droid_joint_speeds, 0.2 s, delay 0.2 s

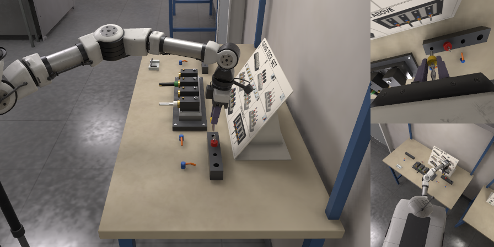R joints -14 101 104 56 71 93 -14, 861 -143 976, -13 5 -99, -43 -90 1, 23. Torso joints 676. Base. Camera 375 -948 1610, 35 74 -57, 90 -43 0

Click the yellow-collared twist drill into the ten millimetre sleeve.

[-1.14, 0.23, -0.28, 1.48, 0.40, -1.09, -0.43, 1.00, 0.000, 0.000, 0.000, 0.00]
